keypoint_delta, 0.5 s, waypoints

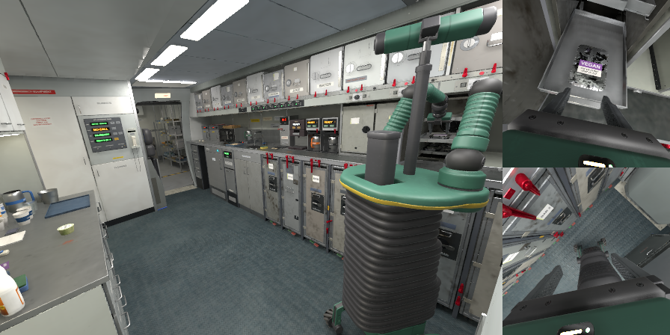R 1127 435 1051, 0 100 0, 17 0 -98, 110. L 1268 199 1358, 47 79 39, 65 -1 -76, 70. Base. Camera 1557, -2 26 97, 100 7 0

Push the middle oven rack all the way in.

R500500500501500500501500500 L469550472455500556545499449 B500500500
